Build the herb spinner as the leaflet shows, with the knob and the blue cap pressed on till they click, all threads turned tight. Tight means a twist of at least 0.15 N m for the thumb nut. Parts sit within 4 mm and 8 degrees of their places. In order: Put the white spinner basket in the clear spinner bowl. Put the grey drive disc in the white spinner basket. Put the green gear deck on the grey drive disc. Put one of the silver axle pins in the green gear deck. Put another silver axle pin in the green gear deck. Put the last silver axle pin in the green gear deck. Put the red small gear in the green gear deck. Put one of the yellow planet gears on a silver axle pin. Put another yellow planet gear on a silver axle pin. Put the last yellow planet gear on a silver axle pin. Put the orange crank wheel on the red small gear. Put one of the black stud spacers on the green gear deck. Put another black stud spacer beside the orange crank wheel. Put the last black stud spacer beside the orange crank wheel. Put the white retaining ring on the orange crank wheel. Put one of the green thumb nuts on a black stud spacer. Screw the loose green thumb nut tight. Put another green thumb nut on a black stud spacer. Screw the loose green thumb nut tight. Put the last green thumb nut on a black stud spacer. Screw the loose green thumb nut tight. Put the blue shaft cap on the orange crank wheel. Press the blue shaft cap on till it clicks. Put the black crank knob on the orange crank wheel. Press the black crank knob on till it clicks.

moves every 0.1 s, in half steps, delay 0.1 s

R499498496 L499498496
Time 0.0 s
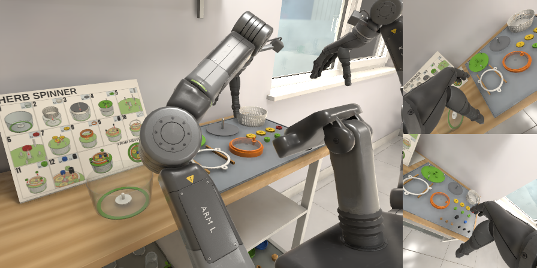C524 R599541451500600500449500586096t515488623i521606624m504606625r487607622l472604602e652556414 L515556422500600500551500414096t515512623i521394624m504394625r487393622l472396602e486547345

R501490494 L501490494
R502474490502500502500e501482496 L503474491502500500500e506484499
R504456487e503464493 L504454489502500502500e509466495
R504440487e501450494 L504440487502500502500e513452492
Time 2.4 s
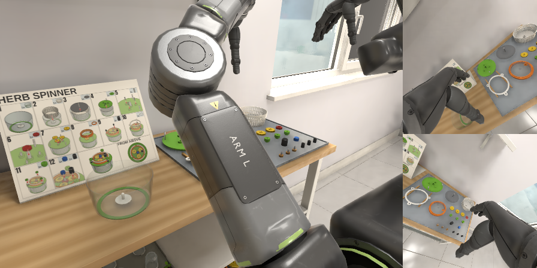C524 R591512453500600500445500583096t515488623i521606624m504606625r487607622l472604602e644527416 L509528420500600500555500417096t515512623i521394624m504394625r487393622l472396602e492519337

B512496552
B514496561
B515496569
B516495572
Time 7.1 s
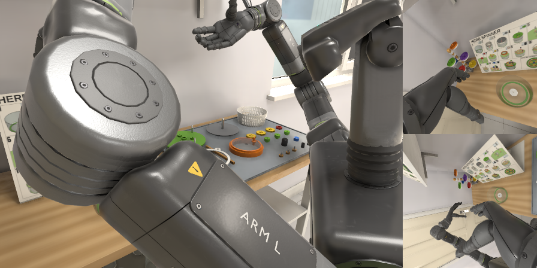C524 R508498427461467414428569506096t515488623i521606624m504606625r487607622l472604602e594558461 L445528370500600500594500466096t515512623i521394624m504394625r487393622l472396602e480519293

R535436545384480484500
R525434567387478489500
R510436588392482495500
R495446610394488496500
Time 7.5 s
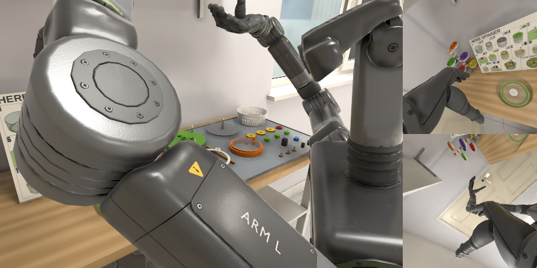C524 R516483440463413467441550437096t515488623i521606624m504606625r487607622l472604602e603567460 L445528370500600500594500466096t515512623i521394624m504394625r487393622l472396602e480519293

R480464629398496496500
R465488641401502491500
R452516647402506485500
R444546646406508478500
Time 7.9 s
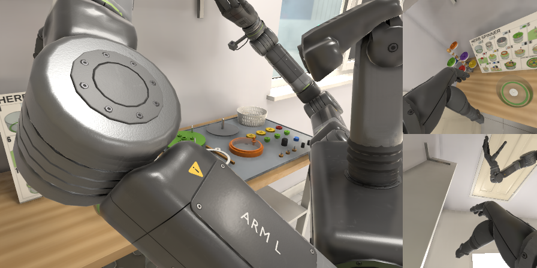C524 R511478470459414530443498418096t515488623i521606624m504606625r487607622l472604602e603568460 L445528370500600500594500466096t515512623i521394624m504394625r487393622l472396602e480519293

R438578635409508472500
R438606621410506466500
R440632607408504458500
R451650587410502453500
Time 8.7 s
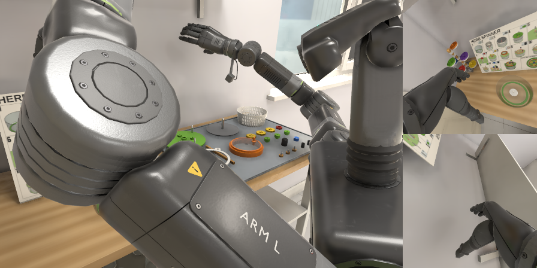C524 R493527512445517582423452459096t515488623i521606624m504606625r487607622l472604602e601568461 L445528370500600500594500466096t515512623i521394624m504394625r487393622l472396602e480519293

R565598538429522473500
R583582542434530478500
R598568541439538483500
R608556542444546489500
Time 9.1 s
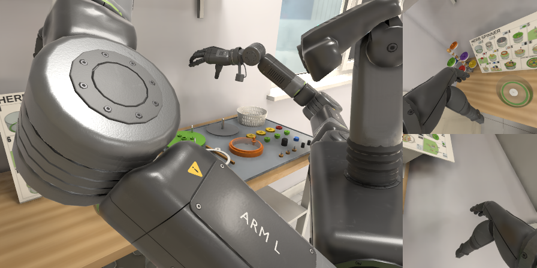C524 R505551519464565567410456494096t515488623i521606624m504606625r487607622l472604602e603569460 L445528370500600500594500466096t515512623i521394624m504394625r487393622l472396602e480519293

R616546541446552492500
R619540536449554496500
R618532528453556497500
R613528521459556498500
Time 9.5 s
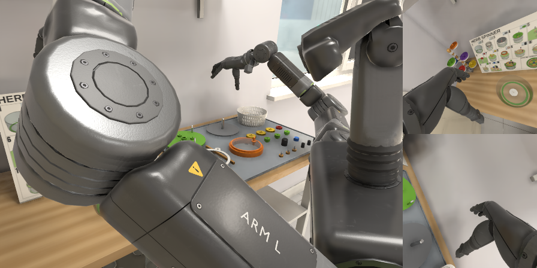C524 R529562527487588545414467540096t515488623i521606624m504606625r487607622l472604602e608570459 L445528370500600500594500466096t515512623i521394624m504394625r487393622l472396602e480519293

R606524516464554502500
R599522511468552503500
R590518506470548503500
R581514501474544502500
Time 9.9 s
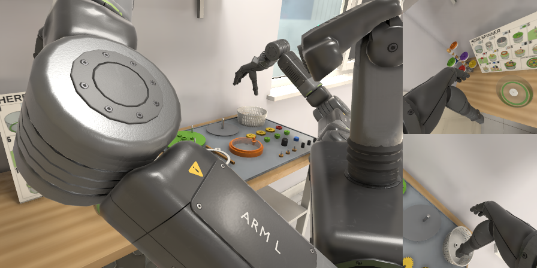C524 R553569530499598520440484579096t515488623i521606624m504606625r487607622l472604602e612572457 L445528370500600500594500466096t515512623i521394624m504394625r487393622l472396602e480519293

R570512497478540501500
R558510495482534501500
R548508495486526502500
R538504494490520502500
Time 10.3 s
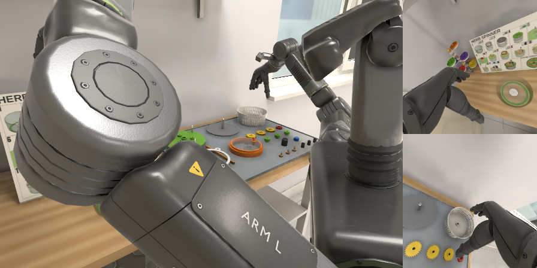C524 R565572529501600506461495592096t515488623i521606624m504606625r487607622l472604602e614572456 L445528370500600500594500466096t515512623i521394624m504394625r487393622l472396602e480519293

R525502494492514501500
R514500496496508501500
hold
hold
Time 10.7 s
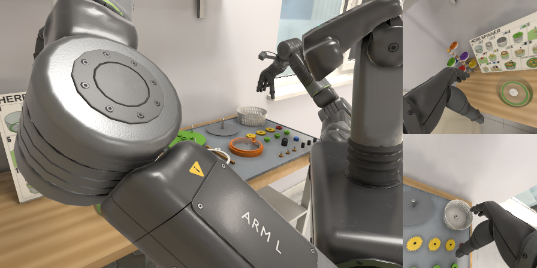C524 R571573529500600500472500596096t515488623i521606624m504606625r487607622l472604602e615572455 L445528370500600500594500466096t515512623i521394624m504394625r487393622l472396602e480519293

hold
R502496498500500500500
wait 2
L500500498504498497500
L499504496507494495500
L497508496511490492500
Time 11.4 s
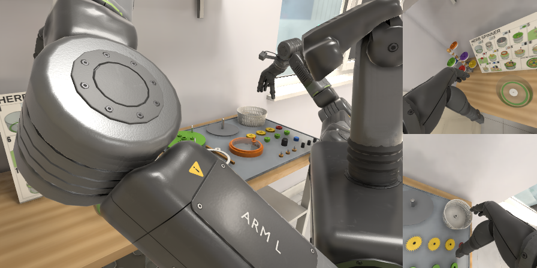C524 R571573529500600500472500596096t515488623i521606624m504606625r487607622l472604602e615572455 L445528370501600501594499467096t515512623i521394624m504394625r487393622l472396602e479519293

R499496496 L497510496514486488500e496502488
Re496504503 L497512496520484485500e493502483
L497512494523480480500e491504481
L495516495525476476500e491508479
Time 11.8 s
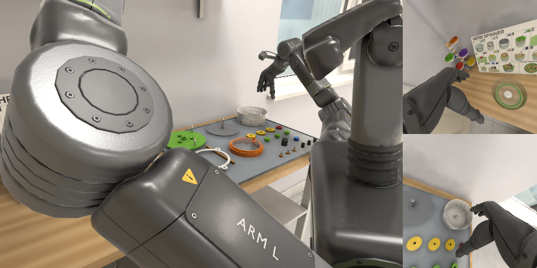C524 R571573529500600500472500596096t515488623i521606624m504606625r487607622l472604602e615572456 L444530370508599511597495474096t515512623i521394624m504394625r487393622l472396602e478520290

L493518495526470474500e490508477
L495520493530466469500e487512472
R502498498 L495520493531464467500e487514468
L494522489532460461500e487516466
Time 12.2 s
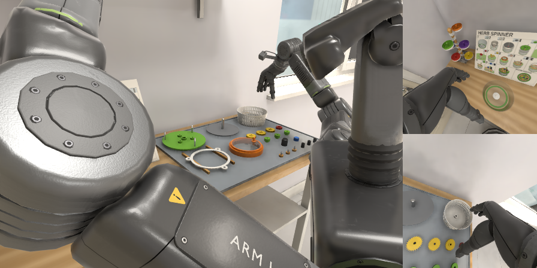C524 R571573529500600500472500596096t515488623i521606624m504606625r487607622l472604602e614573456 L443534370523591535597477494096t515512623i521394624m504394625r487393622l472396602e475523283

L492524489534456456500e486516464
L492524485533452452500e486518462
L491524483532446446500e488518459
L493526479530444443500e487522457
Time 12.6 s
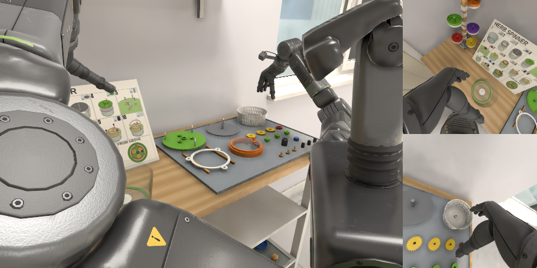C524 R571573529500600500472500596096t515488623i521606624m504606625r487607622l472604602e614573456 L442538370533574559587452512096t515512623i521394624m504394625r487393622l472396602e473525277

L490528477529440437500e489524455
L490528473528438433500e491524453
L489530469525436427500e492526451
L489532467521436424500e496526450
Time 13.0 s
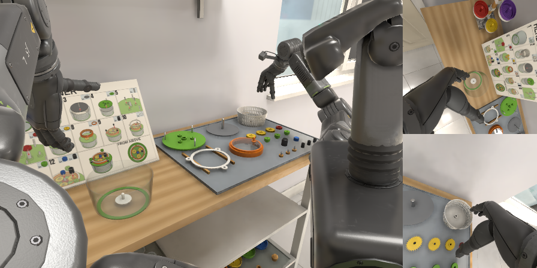C524 R571573529500600500472500596096t515488623i521606624m504606625r487607622l472604602e614573456 L440543367528545585549417528096t515512623i521394624m504394625r487393622l472396602e471530267

L490534463518434420500e496528450
L492536461515434417500e498530450
L494536459513434413500e500530449
L495538458510436411500e502530451
